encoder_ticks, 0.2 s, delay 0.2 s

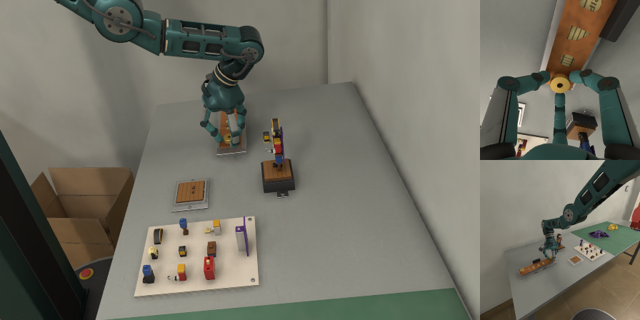R joints -5 37 36 14 -110 20, 483 63 42, 0 1 -100, 97 -25 0, 36, tips 0 -26 152, 22 13 152, -23 13 153. Torso joints 751. Base. Camera 506 -852 622, -1 81 -58, 99 -8 -12
1987,2468,2457,2204,791,2278,36,0,-26,152,22,13,152,-23,13,153,751,0,0,2048

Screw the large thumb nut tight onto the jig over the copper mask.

1900,2464,2466,1863,799,1759,35,0,-26,153,22,13,152,-23,13,153,751,0,0,2048
